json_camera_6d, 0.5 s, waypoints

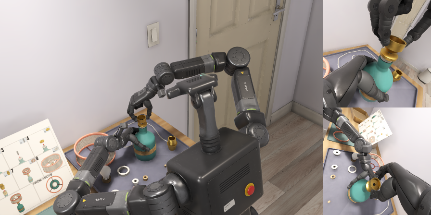R -87 42 1566, 3 81 58, -100 7 -5, 33, tips 13 20 124, 24 69 125, 7 69 125, -10 43 56, -22 41 51. L -71 145 1646, 82 36 44, 17 58 -80, 96, tips 16 13 122, 22 -107 124, 5 -97 126, -13 -96 121, -28 -97 106. Base. Camera 1910, -3 -81 -58
{"right": {"position": [-0.087, 0.042, 1.566], "rotation": [0.081, 0.578, -0.812, -0.996, 0.074, -0.046], "gripper": 0.033, "thumb": [0.013, 0.020, 0.124], "index": [0.024, 0.069, 0.125], "middle": [0.007, 0.069, 0.125], "ring": [-0.010, 0.043, 0.056], "little": [-0.022, 0.041, 0.051]}, "left": {"position": [-0.071, 0.145, 1.646], "rotation": [0.543, -0.730, -0.415, 0.173, 0.580, -0.796], "gripper": 0.096, "thumb": [0.016, 0.013, 0.122], "index": [0.022, -0.107, 0.124], "middle": [0.005, -0.097, 0.126], "ring": [-0.013, -0.096, 0.121], "little": [-0.028, -0.097, 0.106]}, "base": [0.000, 0.000, 0.000]}

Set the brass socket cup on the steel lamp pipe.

{"right": {"position": [-0.088, 0.042, 1.566], "rotation": [-0.794, 0.373, -0.480, -0.607, -0.443, 0.660], "gripper": 0.018, "thumb": [0.017, 0.040, 0.120], "index": [0.023, 0.062, 0.124], "middle": [0.006, 0.062, 0.123], "ring": [-0.010, 0.043, 0.056], "little": [-0.021, 0.041, 0.051]}, "left": {"position": [-0.074, 0.146, 1.647], "rotation": [0.541, -0.734, -0.410, 0.176, 0.576, -0.798], "gripper": 0.084, "thumb": [0.013, 0.007, 0.123], "index": [0.021, -0.099, 0.126], "middle": [0.005, -0.092, 0.126], "ring": [-0.013, -0.094, 0.122], "little": [-0.028, -0.097, 0.106]}, "base": [0.000, 0.000, 0.000]}
